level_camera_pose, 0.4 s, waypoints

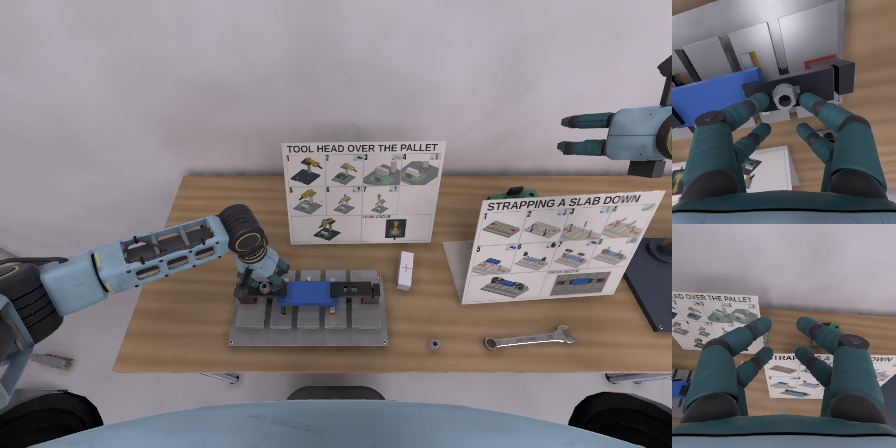R 389 320 376, -7 64 76, 100 0 9, 24, tips 19 -20 131, 19 20 131, -19 20 131, -19 -20 131. L -166 671 275, 2 100 -2, -97 2 23, 29, tips 19 23 131, 19 -23 131, -19 -22 131, -19 22 131. Base. Head 0 57. Camera 1588, 0 84 54, 100 0 0
R597580344493564576600500509024t500500500i500500500m500500500r500500500 L458668319502600498403502523029t500500500i500500500m500500500r500500500 B500500500 E500500

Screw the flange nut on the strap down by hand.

Rr500499500 L454668317502600501431502428029
